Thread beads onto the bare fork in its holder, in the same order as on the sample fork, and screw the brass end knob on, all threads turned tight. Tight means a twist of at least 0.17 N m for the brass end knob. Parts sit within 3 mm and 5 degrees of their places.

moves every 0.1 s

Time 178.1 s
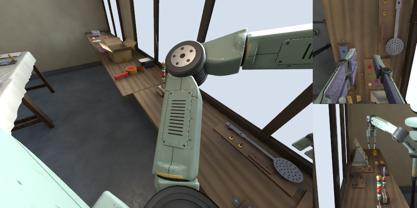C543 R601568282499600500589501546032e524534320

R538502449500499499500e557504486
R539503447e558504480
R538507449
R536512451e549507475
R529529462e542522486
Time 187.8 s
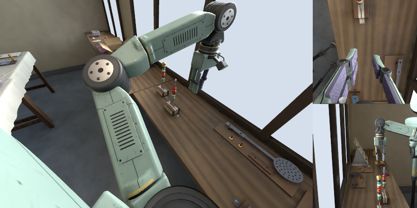C543 R547573352500600501588500548029e470540314

R537516447e507494500
R538516446e512494503
R538516446e518505512
R538516446e523509516
R538517446e529509516
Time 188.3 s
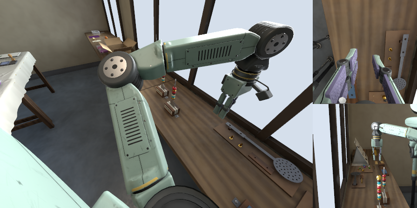C543 R567581324499600501588500548029e478539318

R538517446e536510517
R538516446e540505514
R538516446e547509515
R537516447e550507511
R538517446e556509508
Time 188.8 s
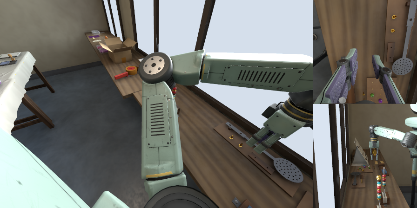C543 R588590294499600501588500548029e502542325

R537515447e558509504
R536515447e558503497
R538516446e563509494
R538516446e564513490
R537516448e560507482
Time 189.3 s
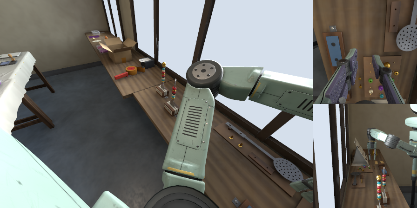C543 R609598265499600500588501548029e536546323

R537515447
R537515448
R537515448
R538516447
R538516447
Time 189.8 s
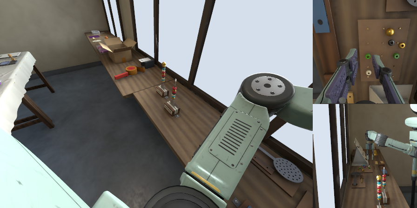C543 R629606237499600500588501548029e566547306

R536518450
R533521454
R525526464
R518529476
R510526488
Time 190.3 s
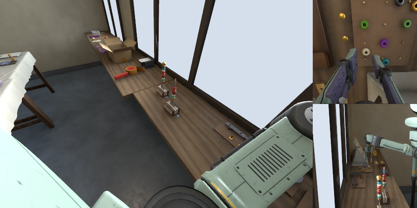C543 R643619217499600500588501548029e584554287

R505521495
R502512499
hold
hold
hold
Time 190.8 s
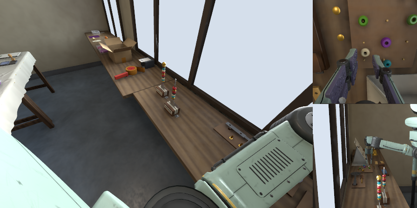C543 R643624217500600500588500548029e586557286

R501508501
R501517501
R500519500
R500516500
R500510500
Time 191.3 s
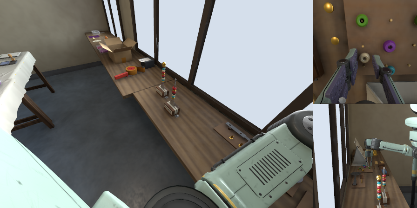C543 R644631217500600500588500548029e586560286

R500507500500500500483
hold
hold
hold
hold
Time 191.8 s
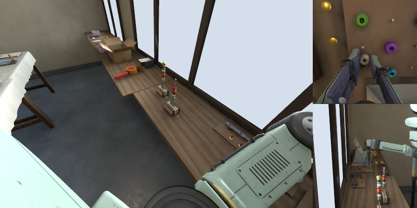C543 R644632217500600500588500548020e587561286

hold
R500498500
R500490500500500500490
R500479500
R498468503
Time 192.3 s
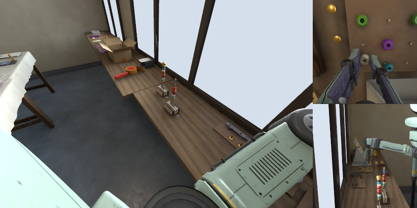C543 R643626217500600500588500548019e586559286

R495462508
R485460521500502500500
R476463534500504500500
R469472544500505501500
R465480550500507501500
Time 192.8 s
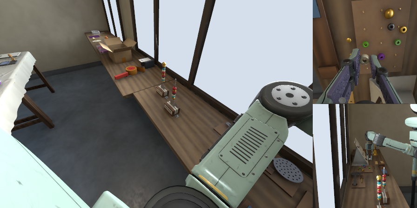C543 R632607234501600500591499542019e574549299

R464485552500508501500
R464486551500507501500
R464485552501507501500
R464485552501508501500
R464485552500508502500
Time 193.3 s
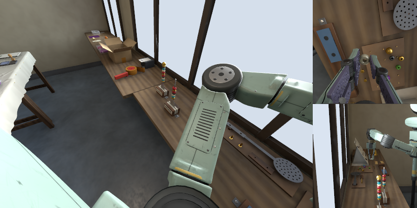C543 R612599262501600500596499528019e546547319

R464486552500507502500
R464486551500507501500
R463485552501508501500
R463485553501508501500
R465486552500507501500e444499504
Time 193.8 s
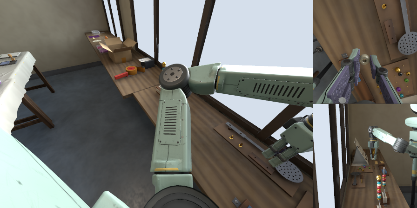C543 R592590290501600500599499515019e516552329

R464485553500507501500e446496499
R464484552500508501500e447492494
R465486551501508501500e453494492
R464485553501507501500e454489487
R464485552500507500500e461495488
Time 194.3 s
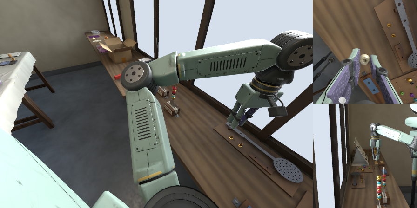C543 R574583315500600500600500502019e488548325

R464485551500507500500e465494487
R464485552501508500500e470493486
R464485552501508501500e478497490
R464485552501507501500e482493489
R465486551501507501500e487490489
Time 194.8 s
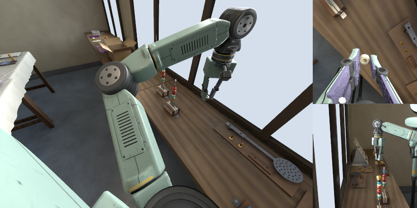C543 R552574346500600499599500487019e473546319

R465486551501507500500e492496494
R464486553501507500500
R466490551501507500500
R468493547501507501500
R472497541501506501500
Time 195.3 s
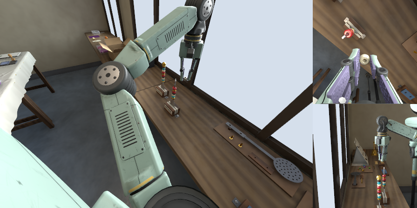C543 R535568370501600499597499474019e472545318

R477500535501504501500
R483502526501502501500
R489502518
R494501510
hold
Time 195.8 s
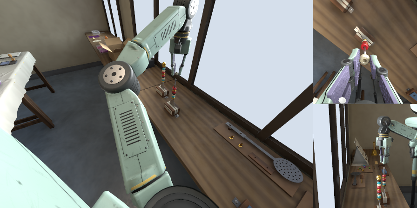C543 R526568383500600500596500471019e475546320

hold
hold
R500506499
R500512497
R500513498
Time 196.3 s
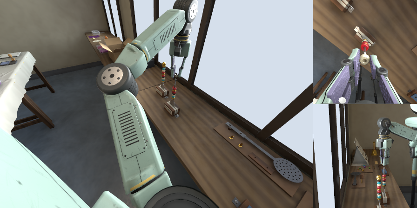C543 R526571382500600500596500471019e473547319

R500512499
R500510500e496502499
R500510500e496498497
R500511500e495496496
R500515500e494501497
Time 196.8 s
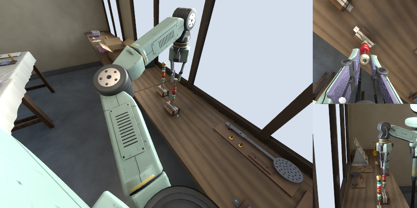C543 R526577382500600500596500471019e471548319

R501521500e493508499
R500525500
R500519500
R500511500500500500511
hold
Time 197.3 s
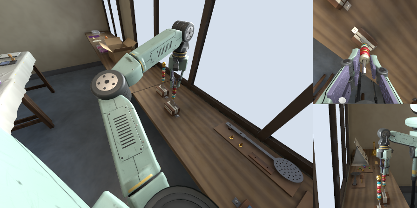C543 R526587382500600500596500471022e468552319

R500501500
hold
hold
hold
hold
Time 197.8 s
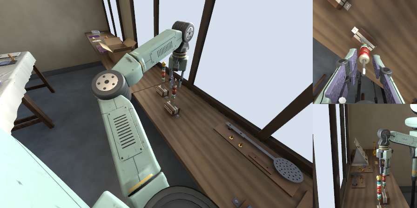C543 R526587382500600500596500471030e468552319

R500487500
R500473499500501500500
R504462495500503500500
R509460488500506500500
R521472473500511500500
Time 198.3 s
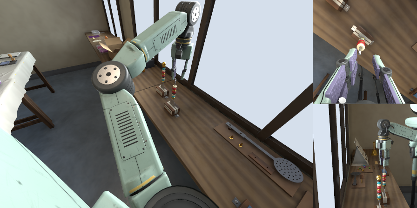C543 R528572380500600500594500466031e472545318

R533488459500514500500
R538502453501514500500
R539509451501515499500
R538512451500515499500
R538514451499514499500e507502505
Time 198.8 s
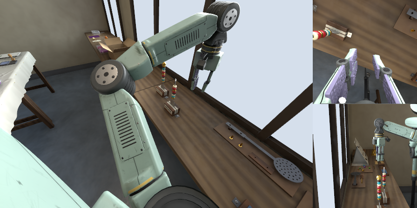C543 R550573353500600502580501440031e472544317

R540515450499515499500e510501506
R539514450500515499500
R539514451500515498500
R539515451500515498500
R540515450500515499500
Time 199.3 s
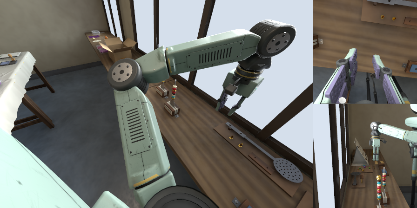C543 R571581326503600503560501420031e481545322

R540515450499515499500
R539515451499515498500e536498508
R538514452500514498500
R539514451500515498500
R540515450500515498500
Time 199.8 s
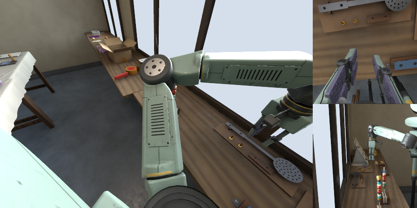C543 R592588299505600503535501406031e502544326

R539515451500515498500e552506502
R539514450499515498500e558516502
R539514451499515498500e558515497
R540515451500515499500
R539514451500515498500
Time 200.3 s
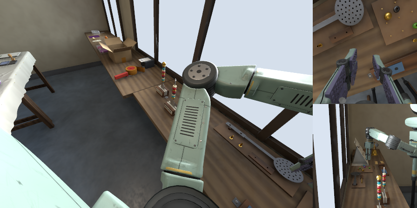C543 R614596273507600501508501400031e533548324

R538513452499515498500
R538514452499515498500
R539514452500514498500
R539514451500514498500
R539514452499515498500
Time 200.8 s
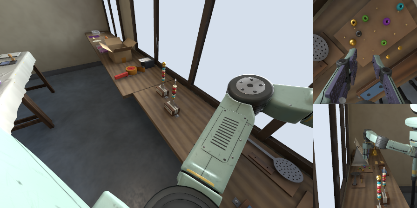C543 R635603246509600498480500402031e562551311

R539514453499515498500
R539515453499514498500
R537517455499511497500
R534521457500509498500
R526525469
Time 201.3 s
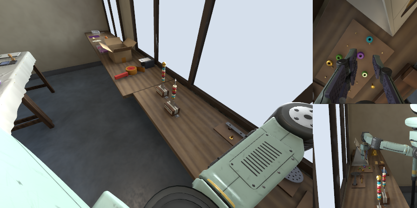C543 R653611224510599495460500408031e583558290

R519528478
R511524489499500498500
R505520496
R502511500
hold
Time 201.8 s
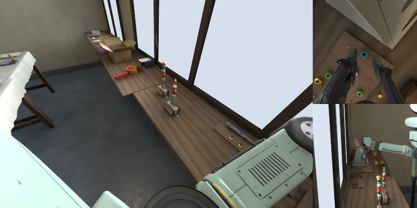C543 R659623217511599495459500409031e588564284

hold
R500500501
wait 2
R500509500
R500517500
R500519500
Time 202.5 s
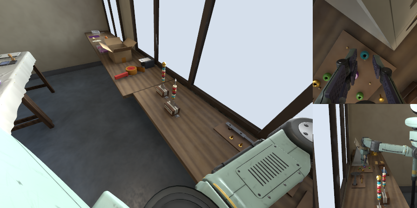C543 R659627217511599495459500409031e588566285

R500515500
R500510500
R500507500500500500482
hold
hold
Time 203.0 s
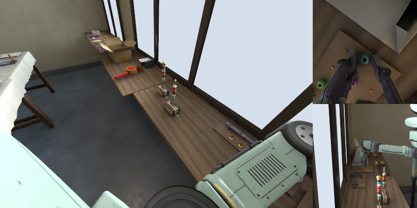C543 R659632217511599495459500409025e589568285

hold
hold
hold
R500498500500500500492
R500489500
